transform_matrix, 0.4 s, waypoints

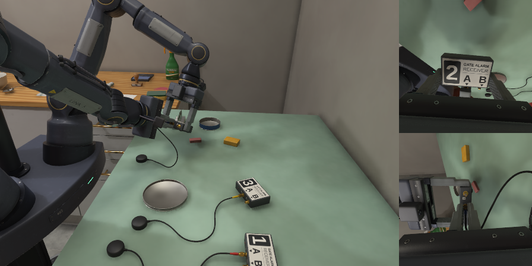R 400 185 120, 37 78 -50, -12 -49 -86, 8. L 411 216 107, -22 -45 -86, 90 -43 0, 84. Camera 640 -515 467, -18 87 -46, 98 21 1
right matrix: 0.921 -0.124 0.368 0.400 -0.379 -0.491 0.784 0.185 0.083 -0.862 -0.500 0.120; gripper: 0.008
left matrix: 0.369 0.904 -0.217 0.411 0.782 -0.428 -0.453 0.216 -0.502 -0.003 -0.865 0.107; gripper: 0.084

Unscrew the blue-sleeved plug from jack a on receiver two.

right matrix: 0.688 0.626 0.367 0.400 0.137 -0.609 0.781 0.185 0.712 -0.488 -0.505 0.121; gripper: 0.000
left matrix: 0.369 0.904 -0.215 0.411 0.783 -0.427 -0.452 0.217 -0.501 -0.002 -0.866 0.107; gripper: 0.072
